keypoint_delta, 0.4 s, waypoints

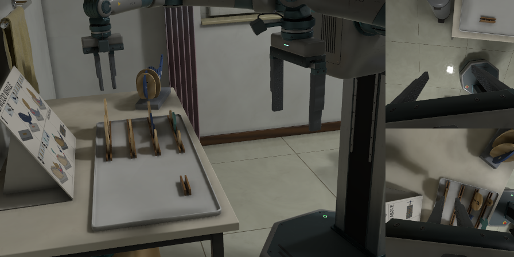R -306 457 1596, 1 100 0, 96 -1 27, 30. L 199 368 995, 0 100 0, -39 0 92, 128. Base. Camera 1353, -2 36 93, 100 5 0

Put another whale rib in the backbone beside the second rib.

R492505478497499503499500493 L500500500 B500500500
